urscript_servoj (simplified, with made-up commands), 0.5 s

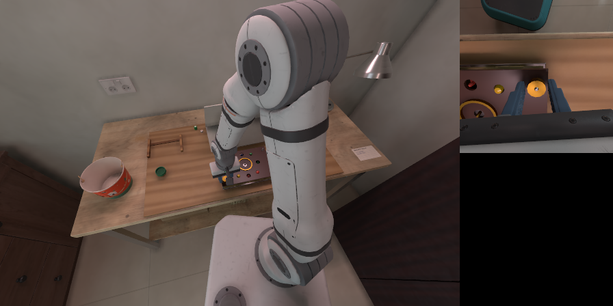R joints -37 21 140 0 19 -165, 330 203 890, 0 0 -100, -37 93 0, 35. Torso joints 521. Base. Head 5 54. Camera -3 156 1543, 59 5 -81, 8 -100 0
servoj([-0.6444, 0.3711, 2.4371, 0.0017, 0.3313, -2.8798])
rq_move(174)
set_torso([0.521])
set_base([0.000, 0.000, 0.0000])
set_head([0.0834, 0.9431])

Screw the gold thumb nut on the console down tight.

servoj([-0.6453, 0.3735, 2.4365, 0.0008, 0.3310, -2.8984])
rq_move(253)
set_base([0.000, 0.000, -0.0005])
set_head([0.0819, 0.9429])
